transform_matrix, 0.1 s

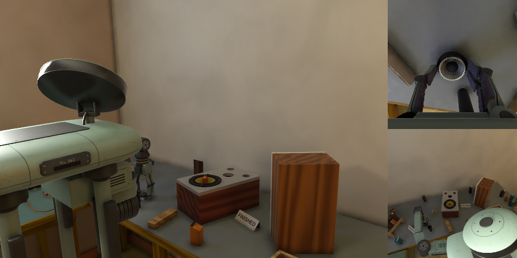R 631 386 48, 0 0 -100, 23 -97 0, 67. Base. Camera -332 -899 701, 71 67 -21, 69 -73 -3
matrix: 0.973 0.229 -0.003 0.631 0.229 -0.973 -0.002 0.386 -0.003 0.001 -1.000 0.048; gripper: 0.067
base: 0.000 0.000 0.000

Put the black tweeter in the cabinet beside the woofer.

matrix: 0.974 0.228 -0.002 0.631 0.228 -0.974 -0.002 0.386 -0.003 0.001 -1.000 0.046
